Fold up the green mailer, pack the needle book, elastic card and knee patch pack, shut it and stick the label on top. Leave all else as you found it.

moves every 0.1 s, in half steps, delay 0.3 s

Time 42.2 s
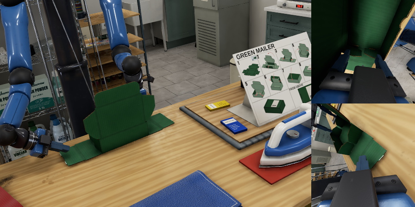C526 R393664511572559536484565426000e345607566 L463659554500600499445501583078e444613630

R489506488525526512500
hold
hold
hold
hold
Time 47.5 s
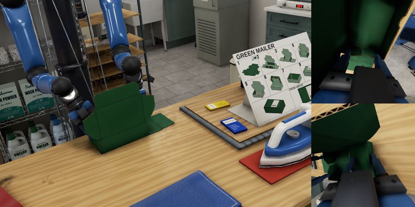C526 R424659526545586478419530450052e349618600 L463659554500600500447500585074e444613630

R499518485470500525484
R494514485477500517500
R497514486482498510490
R497514486483498507490
R498510483484498504490
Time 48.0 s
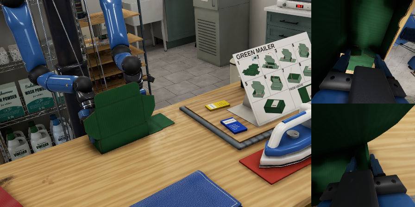C526 R424665522520581445416486448037e350618603 L463659554500600500447500585074e444613630

R499510485487498500490
R500510487491498500500
R501512490496500500500
R503510494498500501503
R502512492495500503500
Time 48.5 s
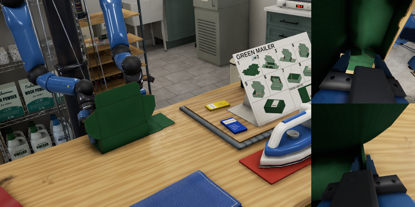C526 R422665520519574435417477449021e348618605 L463659554500600500447500585074e444613630

R502516492493500504504
R503520494495500503500
R503516494498500501493
R503512496501500502500
hold
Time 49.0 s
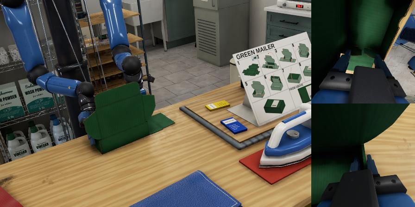C526 R422666519519570431418473450026e347618606 L463659554500600500447500585074e444613630

hold
hold
hold
R503510496499502503494
hold
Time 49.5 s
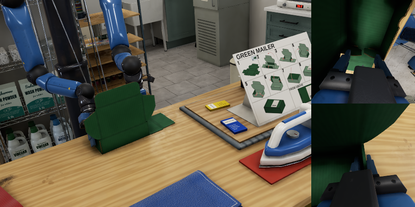C526 R422667519520570431418474449023e347618606 L463659554500600500447500585074e444613630

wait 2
R501514497
R501518497
R501522497
R501526497500502504508
R501528497
R500530496
hold
R501526497500502504510
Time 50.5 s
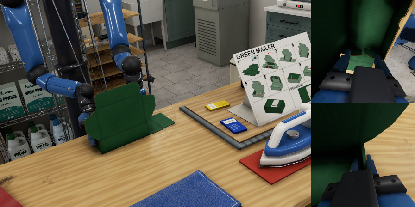C526 R422667519520570431418474449023e347618606 L463659554501600500447500585074e444613630

R500526496
R500526496
L501522502
R499524494497502499500
R499524494
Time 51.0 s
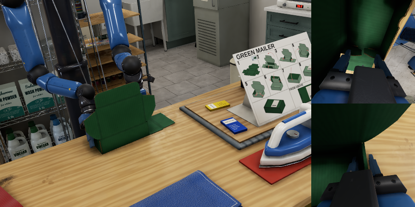C526 R422668519519571432418473449035e348618606 L463659554500600500447500585074e444613630

R499526494
hold
R499526494
R498526492497504499493
R498526492495504498496
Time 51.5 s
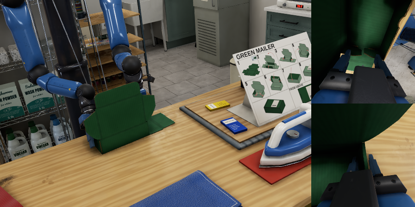C526 R422669519519571433419473448035e348618605 L463659554500600500447500585074e444613630

R501522493495502498500
R501518493
R501512493
R501506493
R501500493
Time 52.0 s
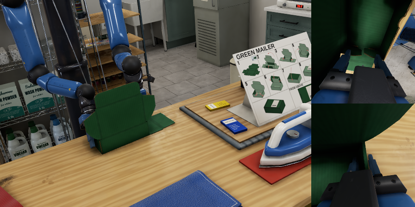C526 R422669519519572433419473448030e348618605 L463659554500600500447500585074e444613630

R501496493
hold
hold
hold
hold
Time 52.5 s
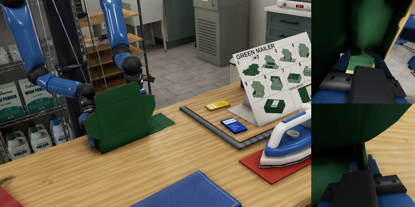C526 R422668519519571432418473449031e348619606 L463659554500600500447500585074e444613630

R501502497500500500494
R504504498500500500486
hold
hold
hold
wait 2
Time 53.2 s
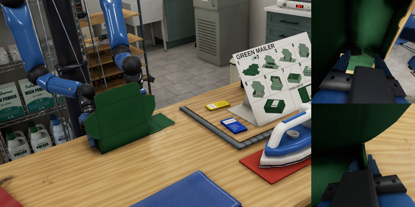C526 R422668519519570431418473449030e347618606 L463659554500600500447500585074e444613630

R503504496497502504492
hold
hold
R503506496
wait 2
R503508496497502504504
R503512496
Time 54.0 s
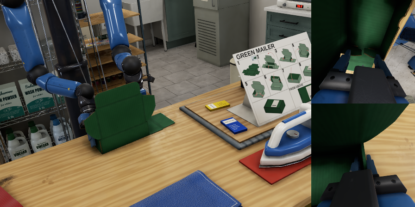C526 R422668519520571432418475449023e347618606 L463659554500600500447500585074e444613630

R503516496
R501520497
R501524497
R501526497496502505509
R500528496
R501528497499500503506
hold
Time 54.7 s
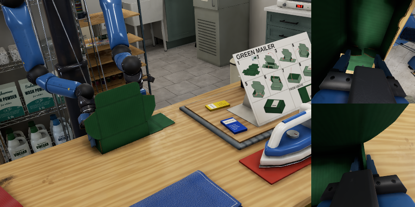C526 R422668519520570432418474449024e347618606 L463659554500600500447500585074e444613630

R500528496498502501510
hold
R500530496
hold
R500532496496500502504
R500532496
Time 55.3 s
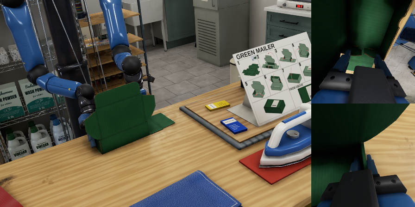C526 R422668519519571432418474449024e348618606 L463659554500600500448500585074e444613630

R499532494496502500500
hold
hold
hold
hold
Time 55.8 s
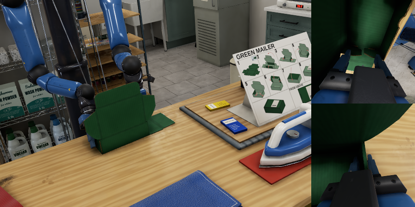C526 R422669519519572434419473448028e348618605 L463659554500600500448500585074e444613630

R501526493
R501522493492504498503
R501514493
R502508495
R502502495
R502496495495502498500
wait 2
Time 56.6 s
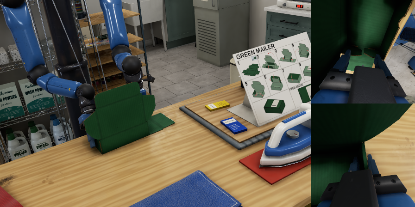C526 R422669519519572433419473448031e348618605 L463659554500600500448500585074e444613630

hold
hold
R503502496
hold
hold
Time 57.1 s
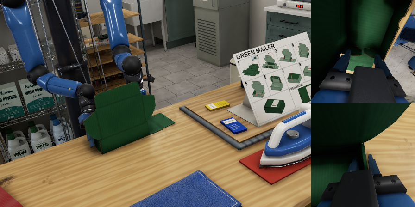C526 R422668519519570431418473450032e347618606 L463659554500600500448500585074e444613630

hold
hold
R502504495
hold
hold
R502504495500500500493
R503506496500500500482
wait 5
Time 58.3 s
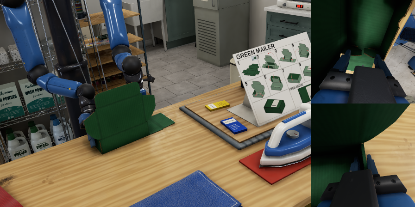C526 R422668519519570432418474450023e347618606 L463659554500600500448500585074e444613630

hold
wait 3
R500508496
R500512496
R500516496
R500520496497502506504
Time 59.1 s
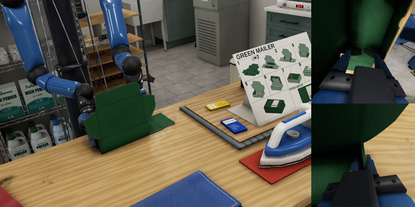C526 R422668519521571432418475449022e347618606 L463659554500600500448500585073e444613630

R500522496
R500526496
R499530494
R499532494497502506509
R499534494
R499534494496500502505
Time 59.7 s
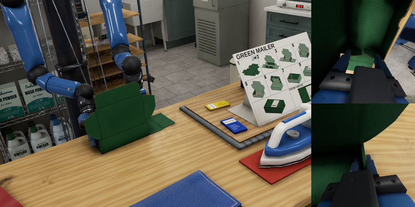C526 R422668519521571432418475449023e347618606 L463659554500600500448500585073e444613630

hold
R499534494498502501510
hold
R499536494
hold
hold
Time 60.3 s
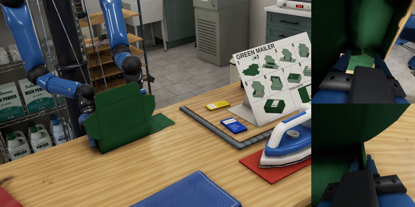C526 R422668519519571432418474449025e348618605 L463659554500600500448500585073e444613630

R500534491
R500536491
hold
hold
R498536492493502499493
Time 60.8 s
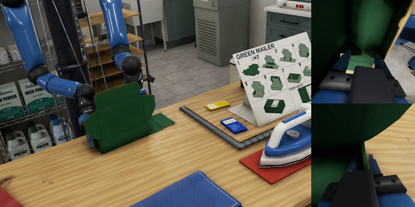C526 R422669519519572434419474448035e348618605 L463659554500600500448500585073e444613630

R498536492493502499496
R498532492
R500528491
R498524492492504498500
R500518491
R500510491
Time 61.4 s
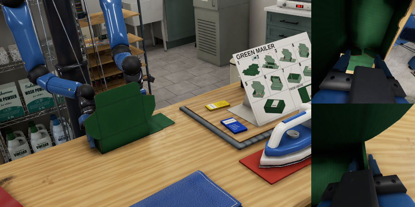C526 R422669519519573434419474447029e348618605 L463659554500600500448500585073e445613630

R500504491
R501500493
R501498493
R502498495
hold
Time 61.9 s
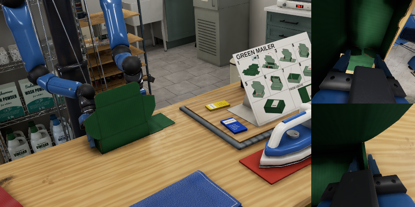C526 R422668519518572433418473449031e348619605 L463659554500600500448500585073e444613630

hold
hold
L501520502
L501518502500500500503
L501516502
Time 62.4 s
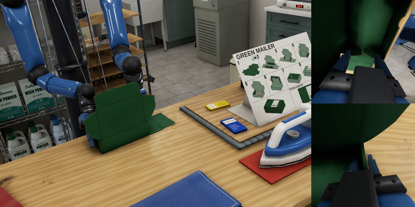C526 R422668519519570431418473450031e347618606 L463659554500600500448500585073e444613630

R501504497500500500491 L501514502
hold
R503506496
hold
hold
R500508496498500501497
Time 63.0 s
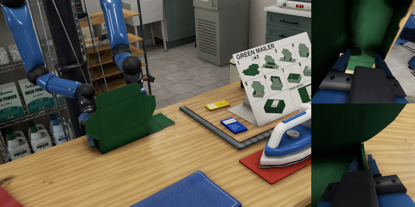C526 R422668519519570431418473450025e347618606 L463658554500600500448500585076e444613630

R500512496498500501497
R500516496
R500520496
R500524496
R500526496
R500526496499500503506
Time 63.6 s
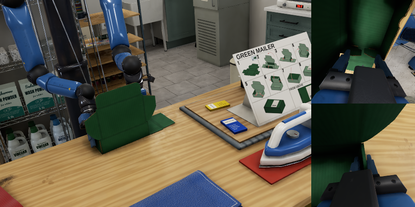C526 R422668519519570431418473450024e347618606 L463658554500600499448501585076e444613630

hold
hold
R500526496499500503510
hold
R499528494
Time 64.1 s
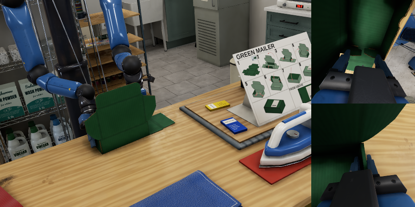C526 R422668519519570431418473450025e347618606 L463658554500600499448501585076e444613630

hold
R499522494
R499524494
hold
hold
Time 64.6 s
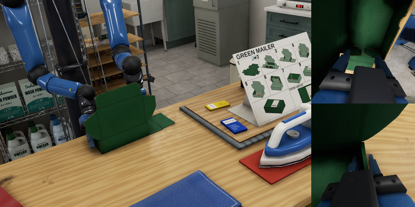C526 R422669519519571432418473449035e348618605 L463658554500600499447501585076e444613630

R499524494497500499493
hold
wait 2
R496524493
hold
hold
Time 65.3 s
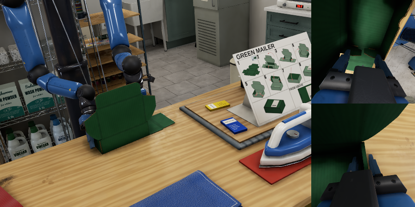C526 R422669519519571432418473449030e348618605 L463658554500600499447501585076e444613630

R499520494
R499516494497500499503
R499510494
R499504494
R500498496
R503494496497498499497 L499514503
R502496499501498493500 L498502501
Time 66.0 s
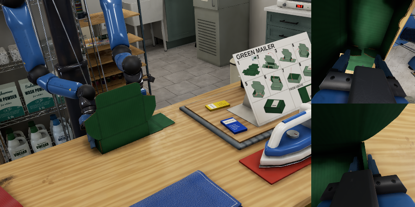C526 R422669519518571432418473450029e348618605 L463658554500600500447500585076e444613630

R503500501508500485486 L498490501502498504489
R503502505513500477500 L510482510496480518500
R500504509514500476490 L528480521493462533472
R500504509514500479500 L542486532491448546500
R502502508509500484492 L551492536488438554470
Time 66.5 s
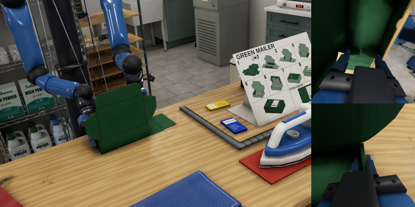C526 R423668519524572435416482449020e346619606 L463657554497600500445498584076e444613630

R502502504504500491493 L556494536487434555500
R501502502501500497493 L557496533489434556483
R500502500500500500493 L556502531495432553500
L557512530503430551491
L553528530514430547500
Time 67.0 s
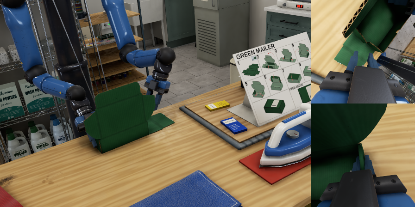C526 R423668520535573442415500448014e343619609 L476654563458588477415471545024e453614638

L548542529524432544492
L544548526526438540500
L537548523523448533500
L525548516513468520500
L514542508505488509500
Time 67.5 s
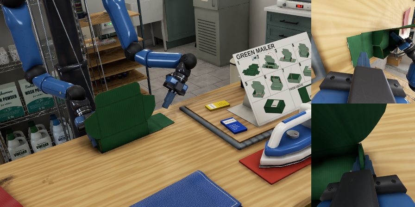C526 R423668521535573442415500448013e343619609 L491660571446569452428432484000e458615645

L505526502
hold
hold
hold
hold
